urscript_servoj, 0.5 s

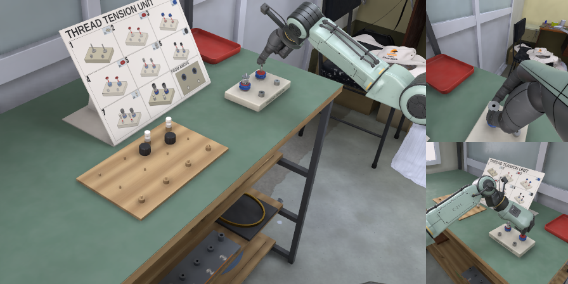R joints -1 9 102 -32 -76 88, 673 -87 99, 51 11 -86, 20 -98 0, 6, tips 20 37 148, 21 71 150, 8 54 76, -13 52 68. Torso joints 761. Camera 4 1029 721, 48 -64 -59, -77 -63 6
servoj([-0.0117, 0.1620, 1.7731, -0.5508, -1.3260, 1.5279])
rq_move(242)
set_thumb([0.020, 0.037, 0.148])
set_index([0.021, 0.071, 0.150])
set_middle([0.008, 0.054, 0.076])
set_ring([-0.013, 0.052, 0.068])
set_torso([0.761])

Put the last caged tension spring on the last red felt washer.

servoj([-0.0121, 0.1546, 1.7453, -0.5559, -1.2971, 1.5474])
rq_move(255)
set_thumb([0.021, 0.045, 0.146])
set_index([0.022, 0.064, 0.148])
